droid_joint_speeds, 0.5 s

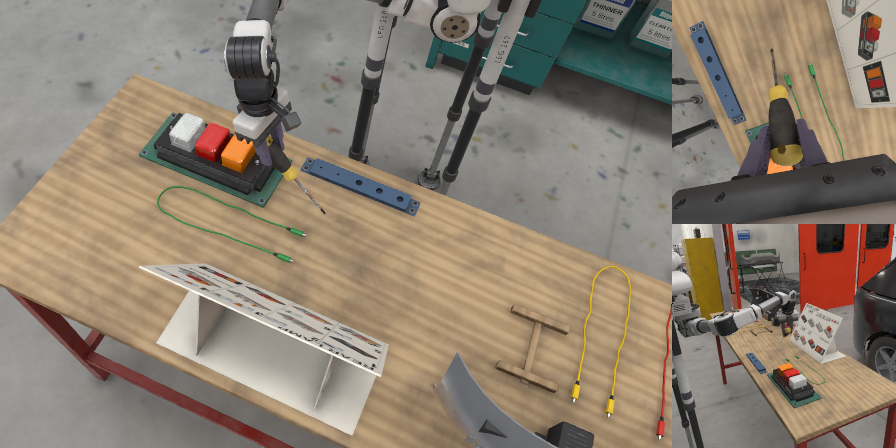R joints 84 102 -79 88 -69 97 -63, 676 -301 225, 5 18 -98, 94 -33 -1, 33. Torso joints 671. Base. Camera 1334 -111 1106, -52 -4 -86, -20 98 8

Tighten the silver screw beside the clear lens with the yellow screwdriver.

[0.20, 0.19, -0.07, -0.17, -0.24, 0.18, -0.33, 0.74, 0.000, 0.000, 0.000, 0.000]
